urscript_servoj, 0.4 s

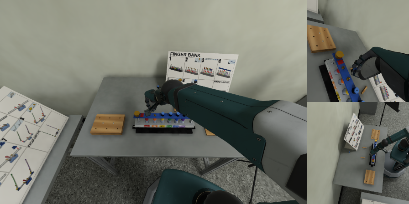R joints -50 -9 126 25 -1, 329 341 968, 2 0 -100, 64 77 1, 5, tips 15 36 124, 24 55 126, 6 57 125. Torso joints 480. Base. Head 22 50. Camera 11 202 1428, 59 24 -77, 38 -93 0
servoj([-0.8697, -0.1494, 2.1985, 0.4330, -0.0152])
rq_move(241)
set_thumb([0.015, 0.036, 0.124])
set_index([0.024, 0.055, 0.126])
set_middle([0.006, 0.057, 0.125])
set_torso([0.480])
set_base([0.000, 0.000, 0.0000])
set_head([0.3890, 0.8749])

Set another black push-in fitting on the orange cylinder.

servoj([-0.8520, -0.2031, 2.2521, 0.4500, -0.0024])
rq_move(255)
set_thumb([0.017, 0.046, 0.121])
set_index([0.022, 0.048, 0.123])
set_middle([0.006, 0.053, 0.123])
set_base([0.000, 0.000, 0.0002])
